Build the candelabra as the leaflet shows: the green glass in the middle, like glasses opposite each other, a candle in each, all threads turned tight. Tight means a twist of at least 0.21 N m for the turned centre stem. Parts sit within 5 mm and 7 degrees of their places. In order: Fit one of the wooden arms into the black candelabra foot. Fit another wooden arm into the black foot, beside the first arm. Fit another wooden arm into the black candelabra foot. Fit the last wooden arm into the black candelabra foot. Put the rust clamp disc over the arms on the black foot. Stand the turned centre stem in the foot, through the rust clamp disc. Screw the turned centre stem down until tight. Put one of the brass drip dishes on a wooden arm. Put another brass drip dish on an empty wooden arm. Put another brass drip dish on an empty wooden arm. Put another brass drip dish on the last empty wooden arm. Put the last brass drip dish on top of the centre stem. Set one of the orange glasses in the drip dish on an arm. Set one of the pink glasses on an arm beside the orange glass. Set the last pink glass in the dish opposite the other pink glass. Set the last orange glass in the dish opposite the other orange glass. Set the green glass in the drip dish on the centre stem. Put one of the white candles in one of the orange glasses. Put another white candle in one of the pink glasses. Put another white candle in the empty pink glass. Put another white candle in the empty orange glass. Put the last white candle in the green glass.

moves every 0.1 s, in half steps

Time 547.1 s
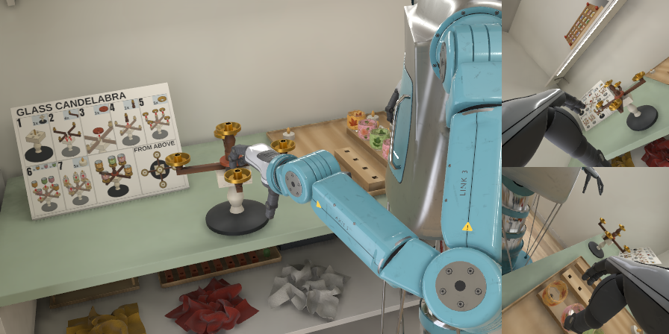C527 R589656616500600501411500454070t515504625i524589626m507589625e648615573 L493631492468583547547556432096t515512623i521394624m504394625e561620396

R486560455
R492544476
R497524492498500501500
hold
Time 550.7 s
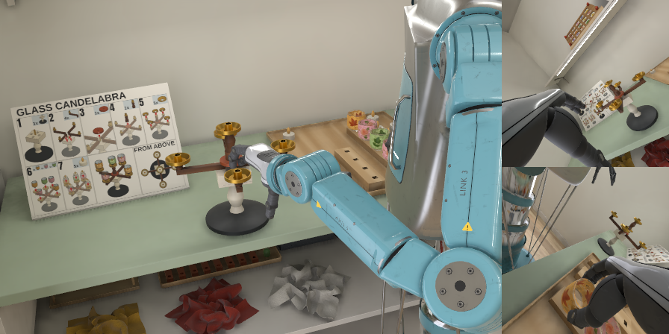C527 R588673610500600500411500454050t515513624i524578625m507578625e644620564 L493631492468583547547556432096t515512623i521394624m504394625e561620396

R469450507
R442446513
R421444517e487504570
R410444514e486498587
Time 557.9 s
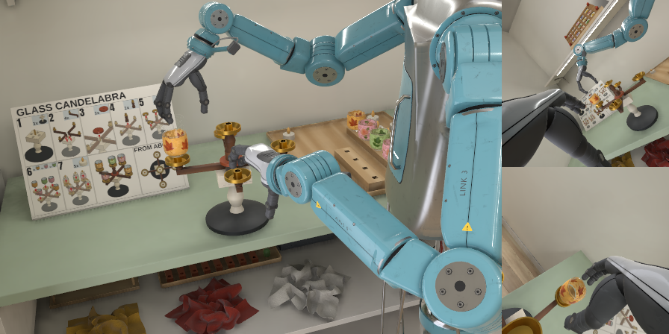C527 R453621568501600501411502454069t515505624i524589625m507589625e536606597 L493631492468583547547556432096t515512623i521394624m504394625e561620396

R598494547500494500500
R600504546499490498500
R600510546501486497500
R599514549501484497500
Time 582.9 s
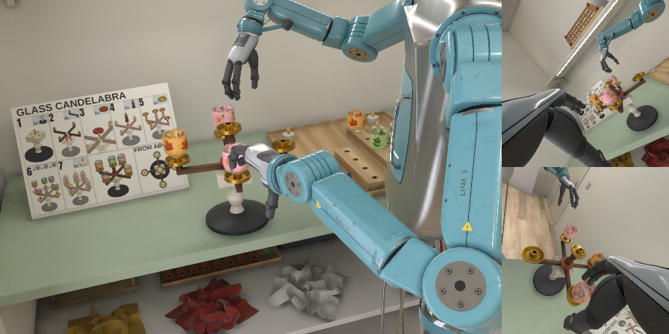C527 R484623608498600500445500416070t516504624i524589626m506589625e563601626 L493631492468583547547556432096t515512623i521394624m504394625e561620396

R588522558499524498500
R587524559500526500500
R583526561500528500500e608498515
R583530564499528498500e597508501
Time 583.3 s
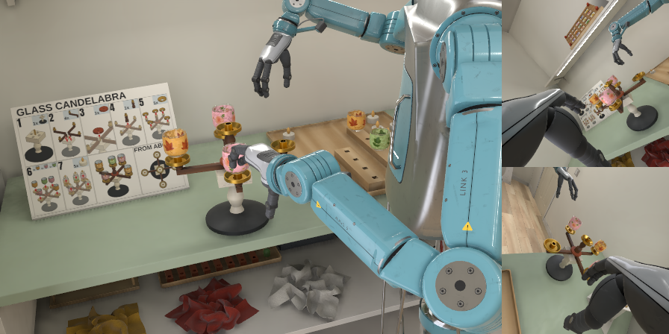C527 R506628623498600500429499430070t516504624i524589626m506589625e588601633 L493631492468583547547556432096t515512623i521394624m504394625e561619396

R581534565499528498500e587518488
R577536567499528498500
R577536570501528497500
R577538570501528497500
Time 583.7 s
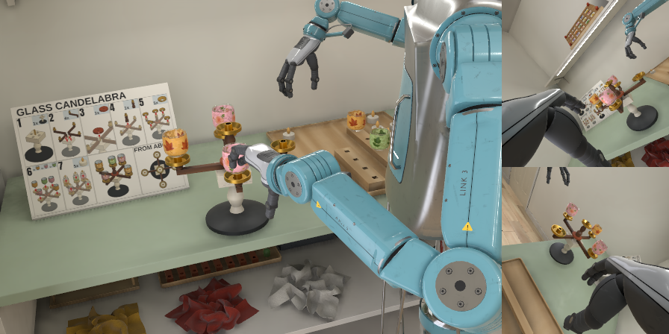C527 R521635636498600500417498444070t516504624i524589626m506589625e605606629 L493631492468583547547556432096t515512623i521394624m504394625e561620396

R575538571501528497500
R573540572501528497500
R569540572502528499500
R567542573500528500500
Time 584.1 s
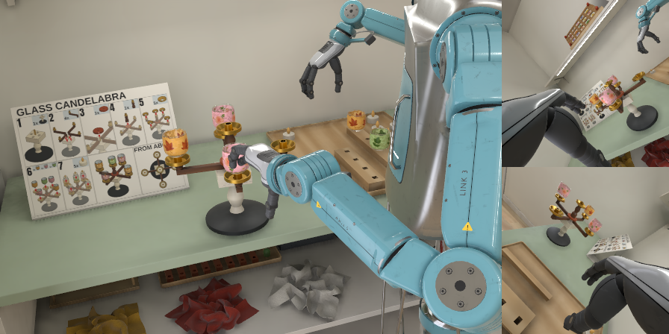C527 R539644653499600500406499465070t516504624i524589626m506589625e615610622 L493631492468583547547556432096t515512623i521394624m504394625e561620396

R566542575499528498500
R564544576501528497500
R561544578502528499500
R558546577502528499500
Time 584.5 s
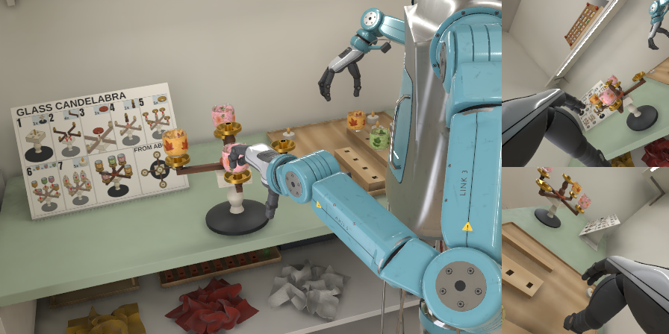C527 R553653670499600500401499486070t516504624i524589626m506589625e618611620 L493631492468583547547556432096t515512623i521394624m504394625e561620396

R554548575502528499500
R547548572502526499500
R534544554502518499500
R518536533502508499500
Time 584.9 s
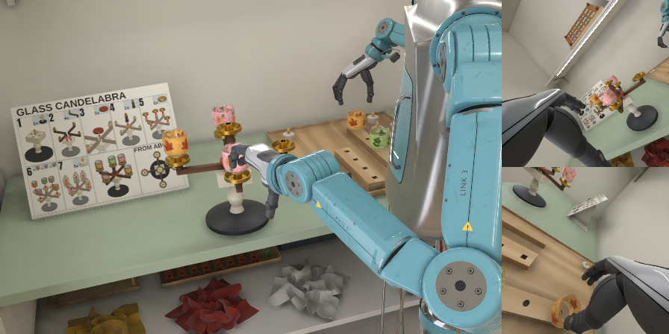C527 R563663684500600500400500504070t516504624i524589626m506589625e615610622 L493631492468583547547556432096t515512623i521394624m504394625e561620396

R507520515
hold
hold
hold
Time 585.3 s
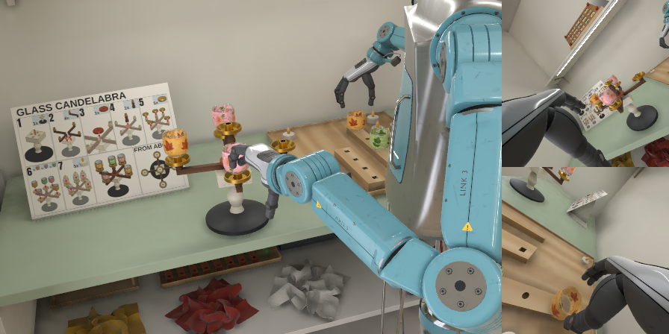C527 R564666686500600501400500504070t516504624i524589626m506589625e614610623 L493631492468583547547556432096t515512623i521394624m504394625e561620396

hold
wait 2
R500514500
R500528500
R498542501498502501500
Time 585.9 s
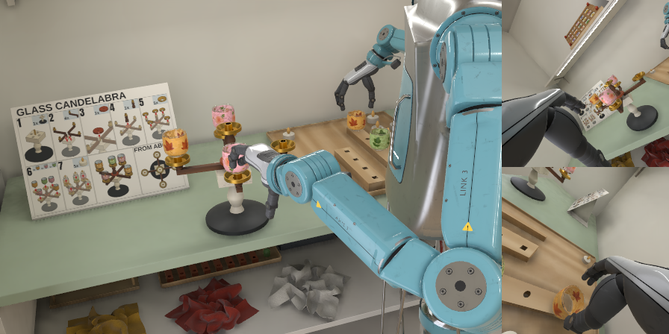C527 R564669686500600500400500504070t516504624i524589626m506589625e612611623 L493631492468583547547556432096t515512623i521394624m504394625e561620396

R498548501
R500540500
R500528500t500503500i500498500m500497500
R500516500t500505500i500496500m500495500
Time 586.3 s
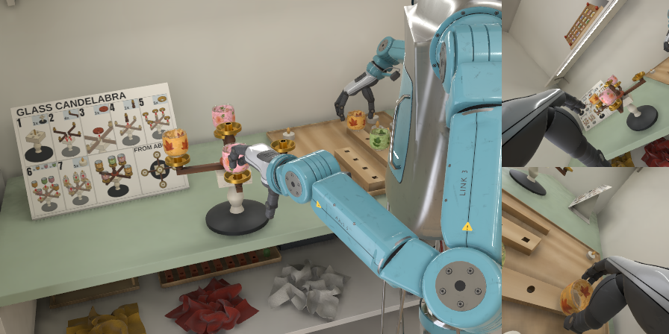C527 R564677686500600500400500505070t516504624i524589626m506589625e608612623 L493631492468583547547556432096t515512623i521394624m504394625e561620396

R500508500t499505500i500496500m500495500
Rt499505500i500496500m500495500
Rt500505500i500495500m500495500
Rt500504500i500495500m500495500
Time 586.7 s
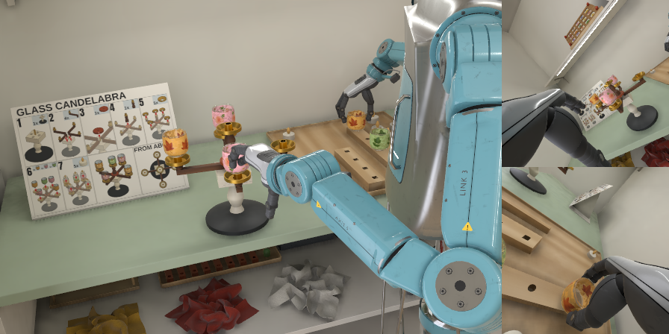C527 R564678686500600500400500505058t515510624i524584626m506583626e608612623 L493631492468583547547556432096t515512623i521394624m504394625e561620396

Rt500504500i500495500m500495500
Rt500504500i500495500m500495500
Rt500499500i500499500m500499500
Rt500504500i499499500m500498499
Rt500509500i499497500m500497499
R500498500t501512499i499496499m500495499
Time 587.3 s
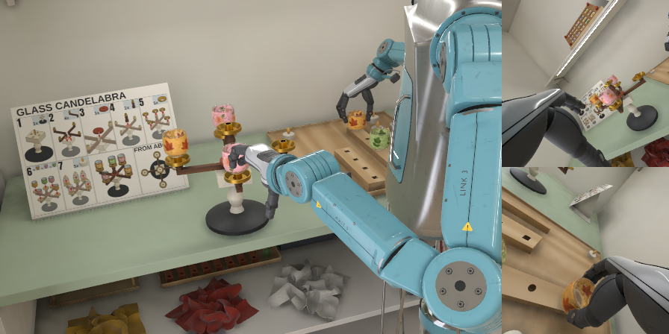C527 R564678686500600500400500505051t515513625i524579626m506578625e608612623 L493631492468583547547556432096t515512623i521394624m504394625e561620396

R500484500i500495499
R499466498t501512498i500494499m500494498
R495454489500494500500t500511499m500493499
R487448475500488500500
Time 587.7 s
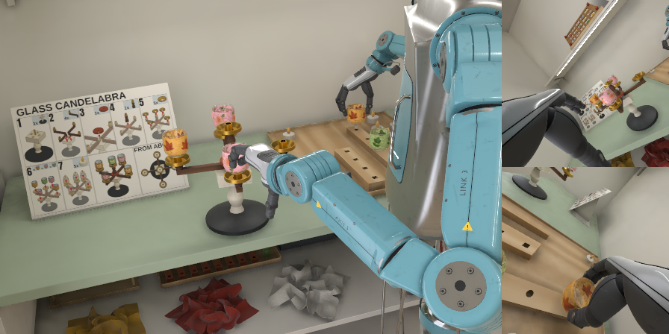C527 R563671684500600500400500502050t515513624i524579625m506578625e611612623 L493631492468583547547556432096t515512623i521394624m504394625e561620396

R476442454500482500500
R466438434500476500500
R460440421500474500500
R458444418498474501500
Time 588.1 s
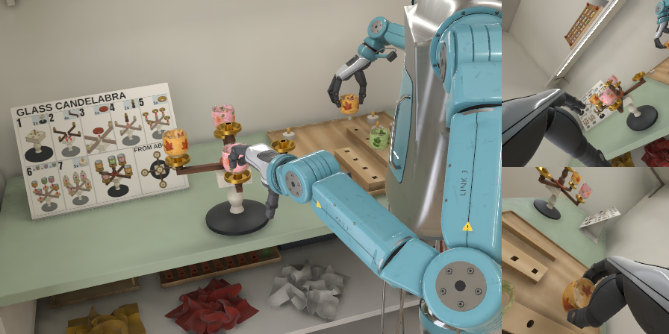C527 R557659672500600501401500487050t515513625i524578625m506578626e618612619 L493631492468583547547556432096t515512623i521394624m504394625e561620396

R458446418498472501500
R457448416498472501500
R456452414498472501500
R456454414497472499500e498492508
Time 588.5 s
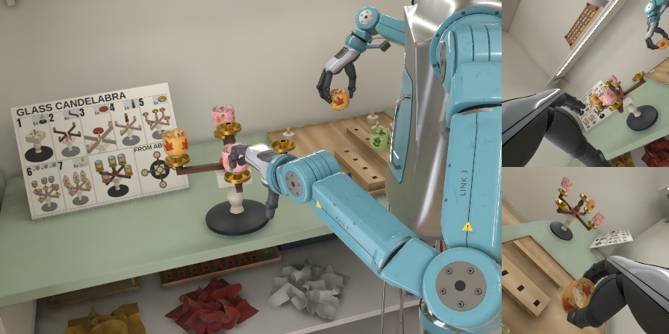C527 R546647652500600500406500465050t515513625i524578625m506578626e620613618 L493631492468583547547556432096t515512623i521394624m504394625e561620396

R453454414497472499500e492490514
R453458414498472501500
R454460411498474501500
R454460411498474501500
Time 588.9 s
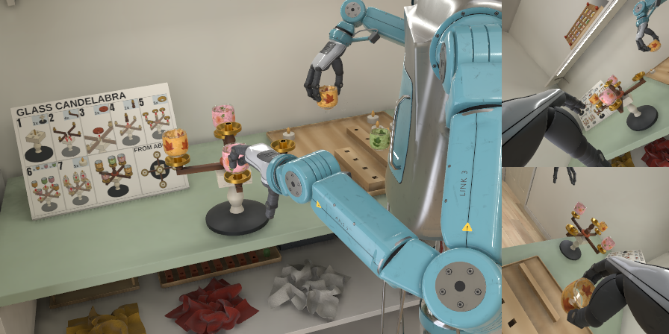C527 R536638632500600500415500447050t515513625i524578625m506578626e617611621 L493631492468583547547556432096t515512623i521394624m504394625e561620396

R454462411498472501500
R454466411498472501500
R454468411498474501500
R451470410498474501500
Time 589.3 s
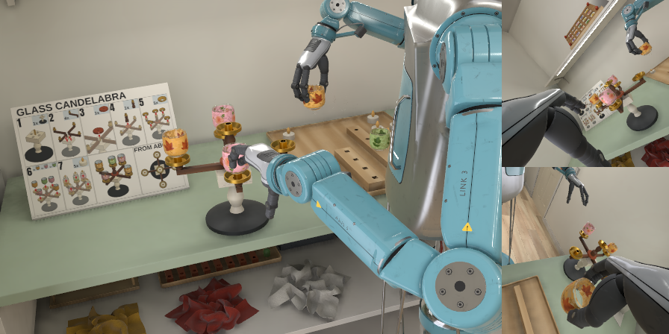C527 R528631615500600500426500432050t515513625i524578625m506578626e609607627 L493631492468583546547556432096t515512623i521394624m504394625e561620396

R450472409498482501500
R452476408
R452480408498498501500
R452484408e424500503
